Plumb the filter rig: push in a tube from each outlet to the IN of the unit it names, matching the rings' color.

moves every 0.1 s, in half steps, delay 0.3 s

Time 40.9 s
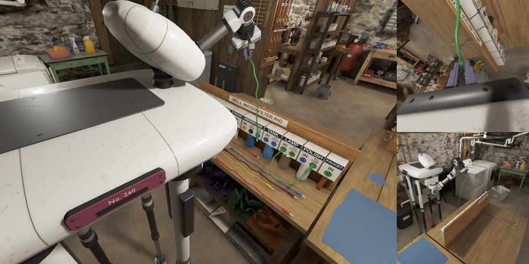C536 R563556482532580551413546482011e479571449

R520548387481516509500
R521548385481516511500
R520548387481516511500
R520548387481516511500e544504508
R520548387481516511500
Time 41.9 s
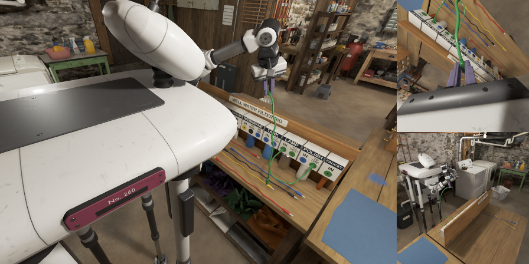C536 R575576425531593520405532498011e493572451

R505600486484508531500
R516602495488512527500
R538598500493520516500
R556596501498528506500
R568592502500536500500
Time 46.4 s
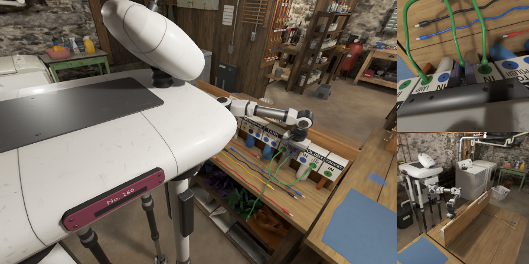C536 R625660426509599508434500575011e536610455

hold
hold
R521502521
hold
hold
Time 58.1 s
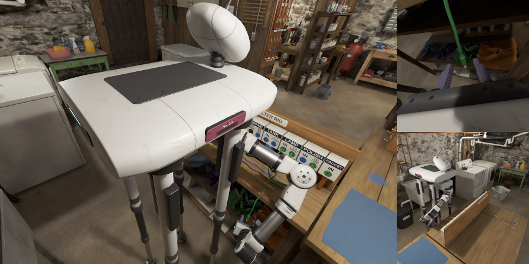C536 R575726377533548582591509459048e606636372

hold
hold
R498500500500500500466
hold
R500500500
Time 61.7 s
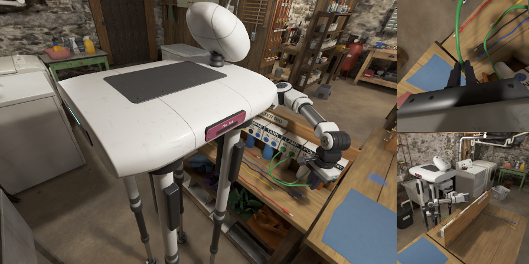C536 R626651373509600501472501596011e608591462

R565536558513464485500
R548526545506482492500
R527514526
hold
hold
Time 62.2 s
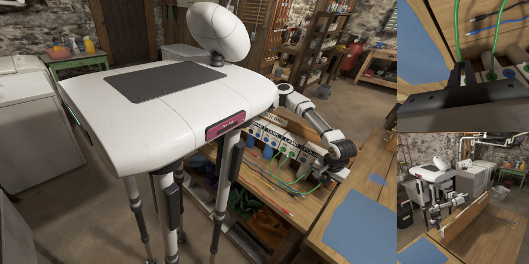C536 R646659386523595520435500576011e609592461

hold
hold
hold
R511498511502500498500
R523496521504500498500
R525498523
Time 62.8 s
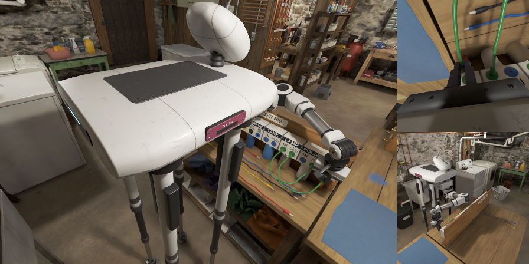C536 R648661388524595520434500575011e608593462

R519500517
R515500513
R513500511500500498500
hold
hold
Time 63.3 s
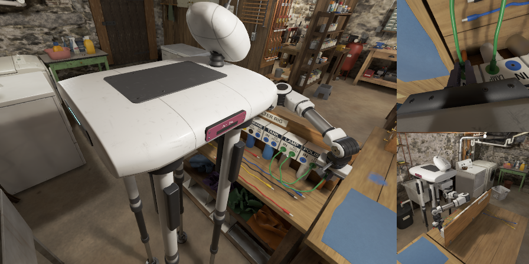C536 R653660392524595522434499575011e607593464

hold
R510500509
R513500513502500498500
R517500517
R515500515504498496500
R517502519
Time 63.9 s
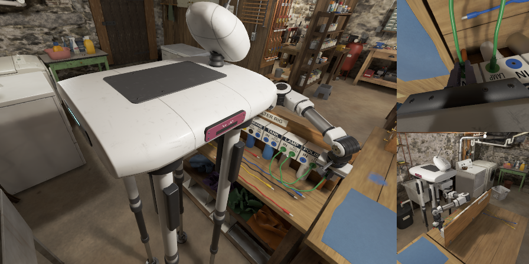C536 R654660393524595521434500575011e607593464

R521502521504498494500
R525502523
R527502526504498494500
R525502523
hold
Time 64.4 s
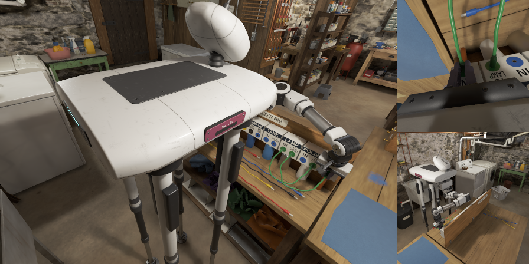C536 R655660394525594522435499576011e607593465

hold
R515500517
R509500511502498496500
R504500504500498498500
R498500500500498500500
R496500498
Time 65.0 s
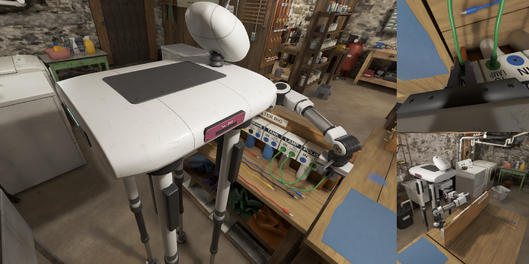C536 R655660395525594522435500576011e607593465

hold
R496500500500500502500
hold
hold
hold
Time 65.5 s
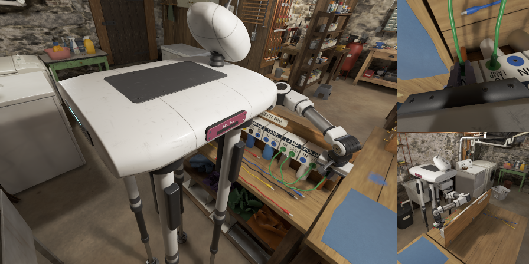C536 R655660395525594522434500575011e607593465

R498500500500500502513
hold
hold
hold
R498500500
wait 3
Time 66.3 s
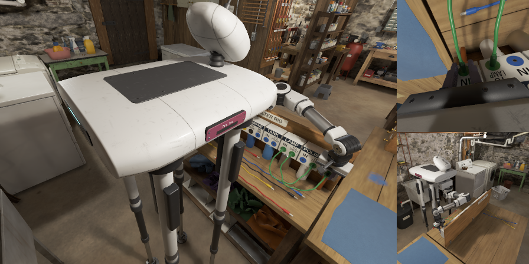C536 R655660395524595522434499575024e607593465

hold
R494478494498500500500
R489456489496500504524
R489446489489500511500
R492454494483500521500
R498470498477500525500
R502482500476500527500
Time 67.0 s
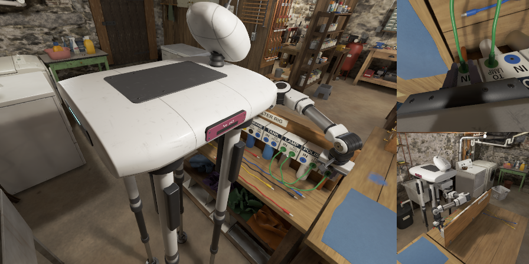C536 R654656393523595520434500575024e606592465

R502490502481500523500
R502492502487500515500
R500496500494500508500
R500498500
hold
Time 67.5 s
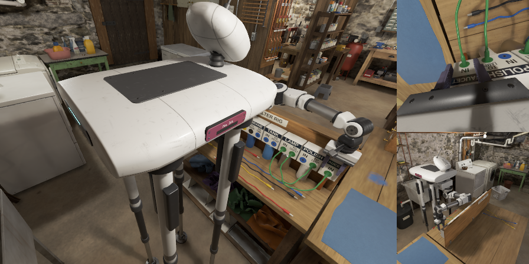C536 R653648393504600503434500575048e605595469

hold
B497501497
B490505488
B479512474
R498498498500500500500 B468519459
B458526447
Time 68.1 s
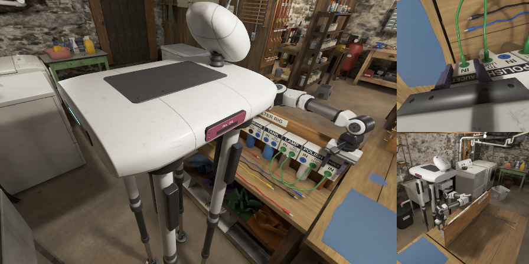C536 R653648393500600501434500575048e605597469

B451531437
B446535430
B442537425
B441538423
B442537424
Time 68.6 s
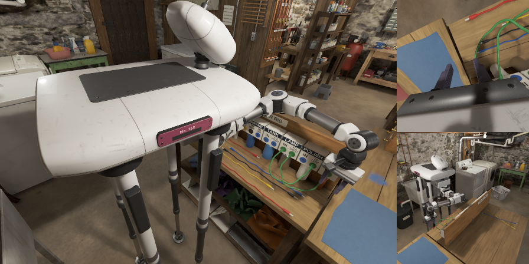C536 R634648365500600500446500584048e598597448

B446535429
B451531436
B458526445
B467520457
B477514470
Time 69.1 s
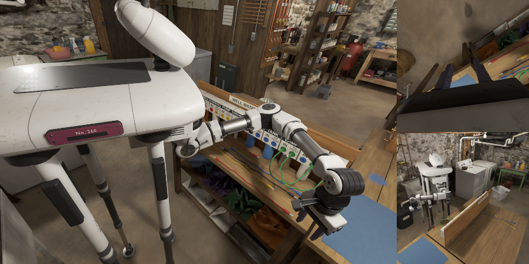C536 R595648328500600501468500595048e577597413

B489507485
hold
hold
hold
hold
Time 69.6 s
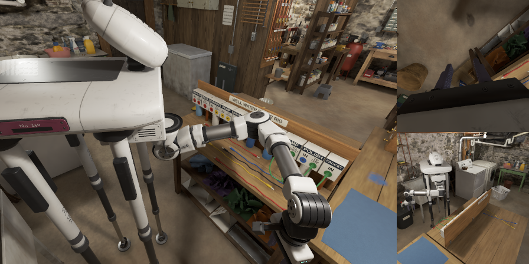C536 R563648308501600501483500599048e563597398

hold
R500500500
hold
hold
R500504532500488500500
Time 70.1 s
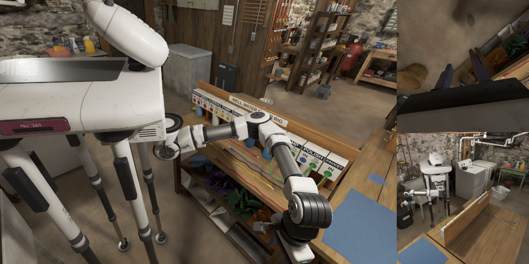C536 R564648308500600500483500599048e563597398

R502508566500474498500
R502510598500464498500
R502512610500460498500
R501514616502456498500
R501514618502454498500
R501514618502454498500
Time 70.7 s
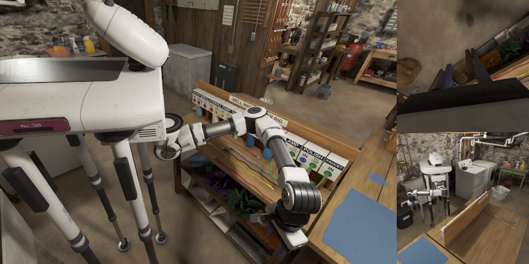C536 R565649319501600500469500595048e562596410

R501514618504456498500
R503514616504456498500
R503514616504456498500
R501514618502456498500
R501514618502456498500
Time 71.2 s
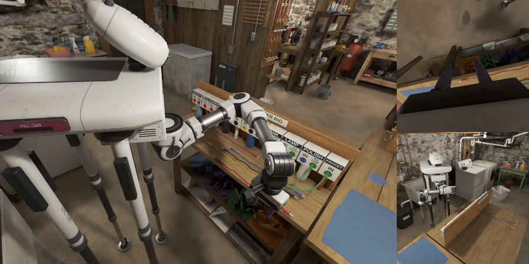C536 R565653346503600502438500578048e552595438

R501514618504456500500
R501514616504456500500
R501514616504456500500
R501514618504456498500
R501514618504456498500
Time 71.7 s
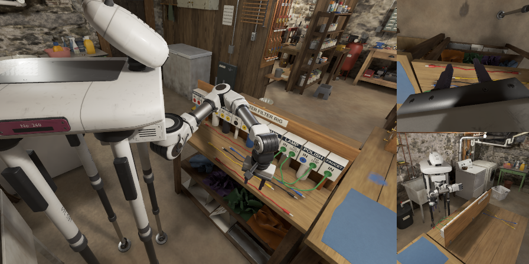C536 R566656376504600505413501549048e533595461

R501514618504456500500
R501514616504456500500
R501514618504454500500
R501512616504456500500
R501512618504456500500
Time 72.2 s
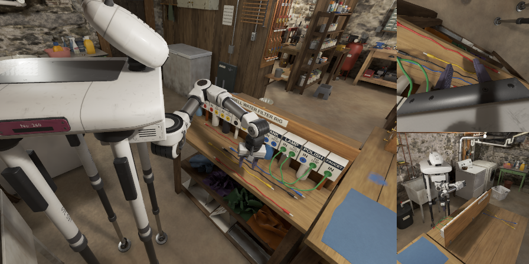C536 R566660409501600509400500509048e511596476

R501514616504456500500
R501514616504456502500
R499514616504456502500
R500516614504456502500
R498528604504462500500
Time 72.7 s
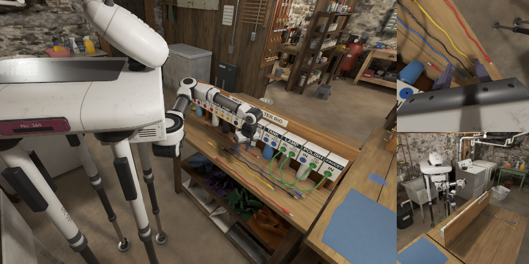C536 R566663439496599511405500470048e493597482

R497542588502468500500
R497554556502480500500
R496552528
R498534508
R498514502500500500500
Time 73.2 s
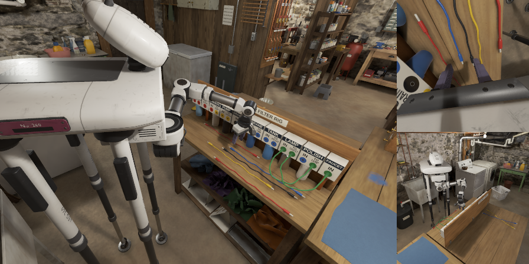C536 R566668464491599512419500441048e484600484

hold
hold
hold
R498522504500500500476
R496546508500502500500
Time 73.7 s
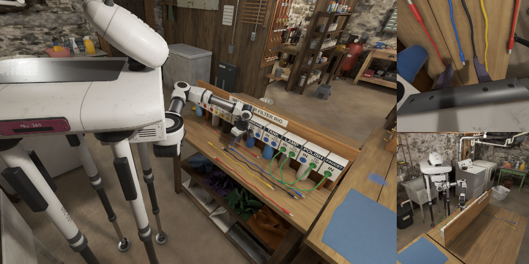C536 R565677469490599511423500436048e484604485

R496562508
R496560508
R496550506
R496538506
R498522502
hold
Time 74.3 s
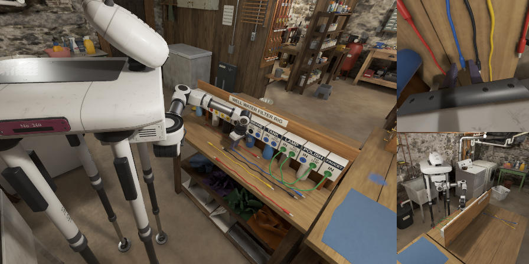C536 R564687471490599511423500436024e484609485

hold
R500504500500500500476
hold
hold
hold
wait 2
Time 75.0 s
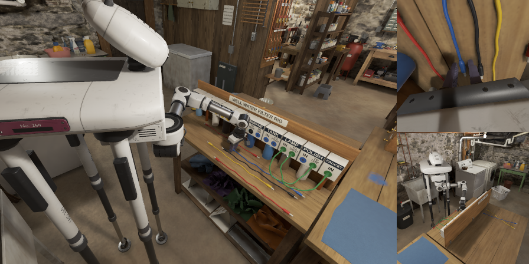C536 R563692472491599512423500436024e484611486

hold
hold
R502464496500502500500e494490500
R506422492500504500500
R509384490500510498500
R509370490498514498500
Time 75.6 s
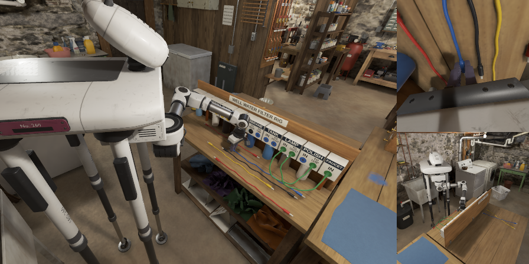C536 R563692472491599511423500436011e484611486

R509364490496520498500
R509364490496522500500
R509366490496522500500
R509364490496522498500
R509364490496524498500
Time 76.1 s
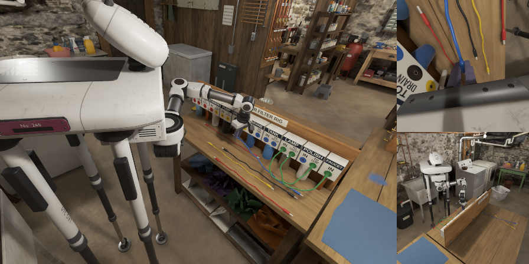C536 R566662469494599511416501446011e482599484

R509366490496524498500
R509366490496522500500
R508366492496522498500e523466483
R511364491498524496500e529478486
R510366493502524492500e531482488
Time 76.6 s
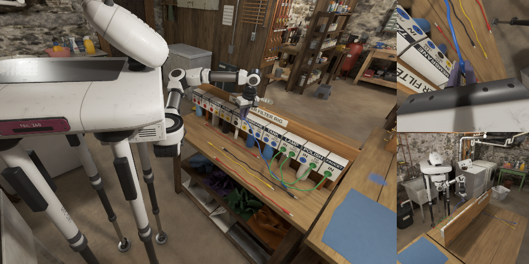C536 R568628466497600508407500464011e481586479

R514364495515522477500e519482489
R518362499528522462500e504486492
R520362497535524454500e500492494
R525362491537526454500e506490492
R531368476535530456500e513482489
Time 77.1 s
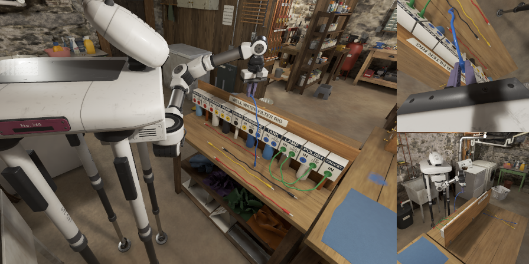C536 R571593464510599513402512484011e487579476

R541378452534534460500e525480485
R551410421528540472500e541480480
R560450395519546485500
R563498381508546502500
R559528377501542514500
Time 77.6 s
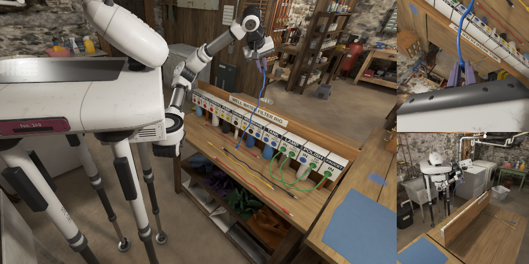C536 R577563459546583530411544514011e490575473

R555548377497540520500
R551554379497538522500
R549558381499538524500
R549556381499538524500e591510451
R549556381501538524500e593512443
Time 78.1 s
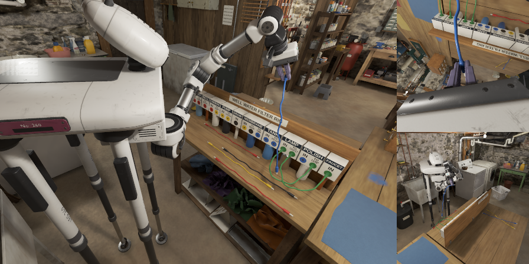C536 R592563427553583515424540551011e506572466

R549558385501536524500
R542568394502534528500
R533580410502530534500
R517596441502520540500e561524449
R506610472503510544500
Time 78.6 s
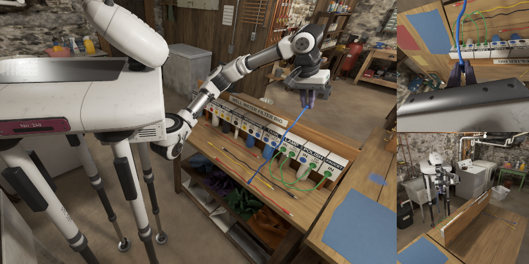C536 R604578397536593501437524574011e528574452

R502618502502502538500
R509620519501498526500
R520622531501494512500
R528622540502494502500
R526626542504492494500
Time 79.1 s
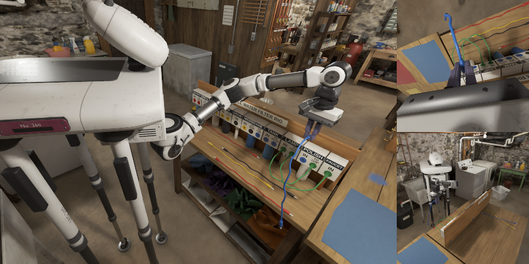C536 R608604388503600500442502581011e543582442

R518628539507492488500
R512624535511490485500
R514614533511492485500
R526590534509494488500
R538566534504496494500
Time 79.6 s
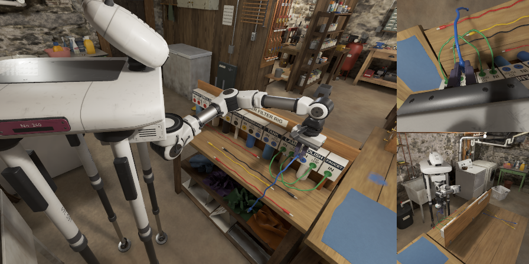C536 R614636397505600504437500578011e544597451

R546548533
R548540531
R546534529
R543530526
R527520518
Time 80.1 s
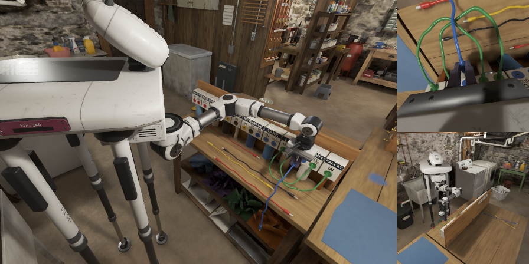C536 R622655406511599510434500575011e543606455

hold
hold
hold
hold
hold
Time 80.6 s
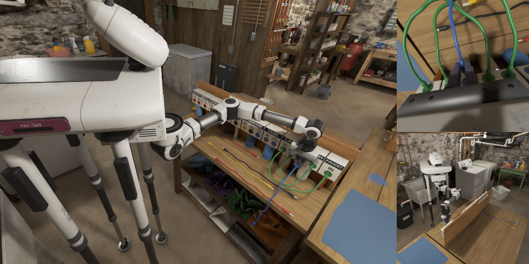C536 R629661410511599510434500575011e546610452

hold
hold
hold
hold
hold
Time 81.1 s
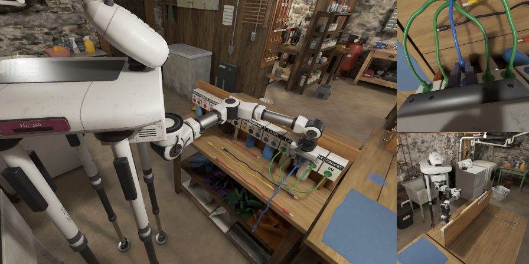C536 R629661410511599510434500575011e546610453

hold
hold
R510496507498500504500
R517494511496500508500
R517494511
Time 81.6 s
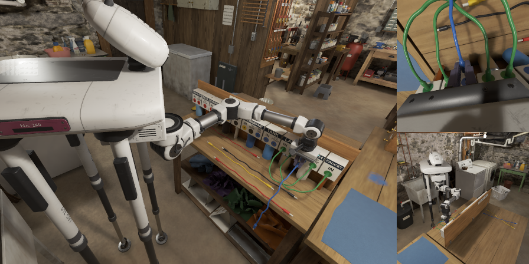C536 R629661410511599510434500575011e546610453

R514498509
R511500511
R511500513
R511502513
R511500511500500498500
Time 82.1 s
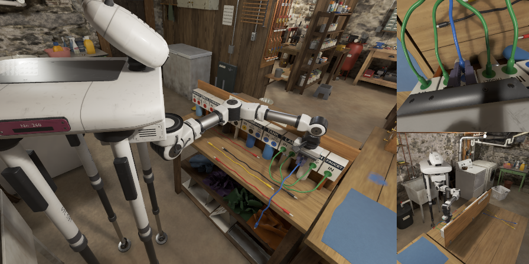C536 R632660412508599508434500575011e547610450

R510500509
hold
hold
hold
R502500502
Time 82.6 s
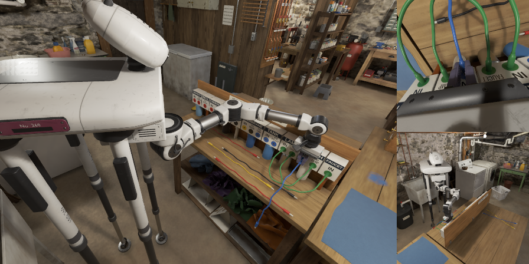C536 R634660414508599507434500575011e548610449

R504500504
R509500511
R513500515502500498500
R515500517504500496500
R517500519
R521500523
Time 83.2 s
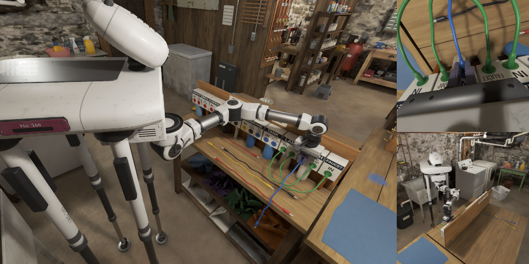C536 R635660415508599507434500575011e548610449

R521500523
R523500525504498494500
R524500527504498492500
hold
hold
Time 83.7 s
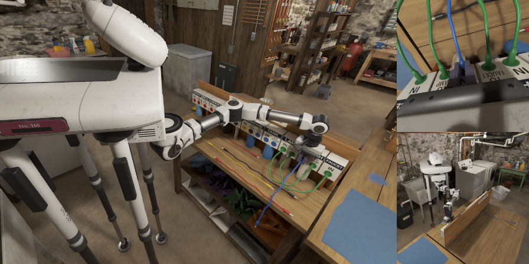C536 R636660416508599508434499575011e549610448

hold
hold
R515500519504500492500
R509500515502500494500
R504500506502500496500
R498500500500498498500
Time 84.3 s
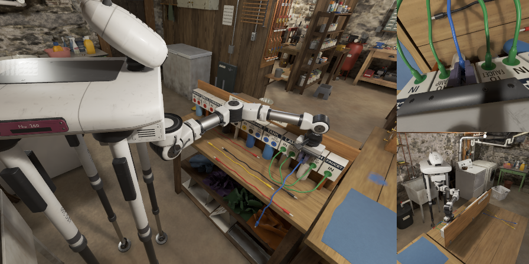C536 R636660416507599507434499575011e549610448

R498498500500498500500
hold
hold
R498500502500500500513
R500500502
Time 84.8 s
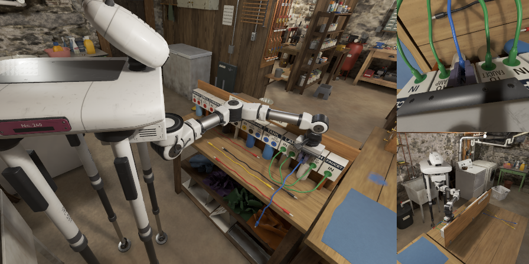C536 R636660416508599507434501575011e549610449

hold
hold
hold
hold
hold
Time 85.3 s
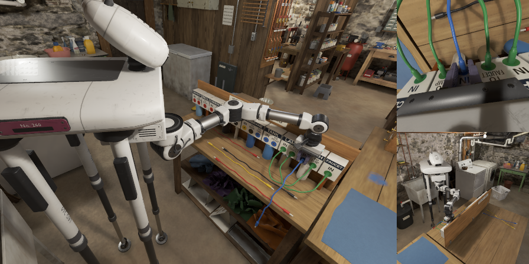C536 R636660417508599506434500575024e549610449

R489472487500496502500
R474450472498488504524
R451448449492468506500
R436468432485446509500
R428484420479434511500
R429494418477430511500
